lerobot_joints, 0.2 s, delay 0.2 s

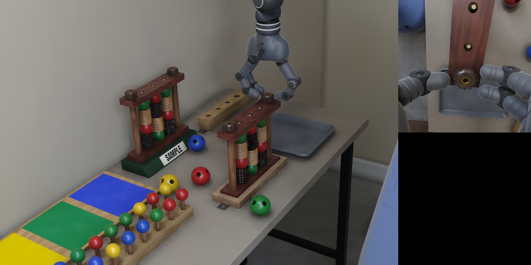R joints 130 38 -114 125 -74 25 164, 610 -165 207, 1 0 -100, 98 18 1, 39, tips 0 -31 158, 15 30 161, -15 30 160. Torso joints 520. Base. Camera -247 945 840, 63 -62 -46, -73 -68 -7
{"j1.pos": 129.7, "j2.pos": 38.2, "j3.pos": -114.0, "j4.pos": 125.3, "j5.pos": -73.9, "j6.pos": 25.3, "j7.pos": 163.7, "grip.pos": 25, "thumb_x.pos": 0.0, "thumb_y.pos": -31.2, "thumb_z.pos": 158.4, "index_x.pos": 15.2, "index_y.pos": 29.5, "index_z.pos": 160.5, "middle_x.pos": -15.2, "middle_y.pos": 30.3, "middle_z.pos": 159.9, "t1.pos": 519.8, "forward.pos": 0.0, "left.pos": 0.0, "turn_left.pos": 0.0}

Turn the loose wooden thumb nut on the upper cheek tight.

{"j1.pos": 132.1, "j2.pos": 37.4, "j3.pos": -116.7, "j4.pos": 125.2, "j5.pos": -71.6, "j6.pos": 26.3, "j7.pos": 161.9, "grip.pos": 24, "thumb_x.pos": 0.0, "thumb_y.pos": -31.1, "thumb_z.pos": 158.5, "index_x.pos": 15.2, "index_y.pos": 28.9, "index_z.pos": 160.5, "middle_x.pos": -15.2, "middle_y.pos": 29.2, "middle_z.pos": 160.1, "t1.pos": 518.6, "forward.pos": 0.1, "left.pos": 0.0, "turn_left.pos": 0.0}
